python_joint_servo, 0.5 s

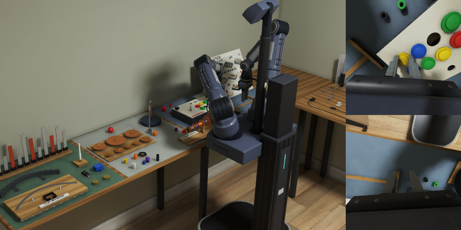R joints 8 11 -7 133 -32 35 -4, 298 -290 123, 0 0 -100, -26 97 0, 29. L joints -34 78 21 57 -39 67 19, 465 -206 78, 1 0 -100, 70 71 0, 23. Torso joints 541. Base. Camera -1454 1953 1372, 66 -61 -44, -68 -73 0
right.servo_j([0.144, 0.183, -0.129, 2.325, -0.566, 0.612, -0.071])
right.gripper.move(0.029)
left.servo_j([-0.592, 1.358, 0.368, 0.989, -0.686, 1.166, 0.327])
left.gripper.move(0.023)
torso.move(0.541)
base.move(0.000, 0.000, 0.000)

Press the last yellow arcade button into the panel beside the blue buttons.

right.servo_j([0.143, 0.177, -0.127, 2.324, -0.562, 0.620, -0.073])
left.servo_j([-0.591, 1.355, 0.367, 0.991, -0.680, 1.174, 0.315])
left.gripper.move(0.038)
torso.move(0.539)
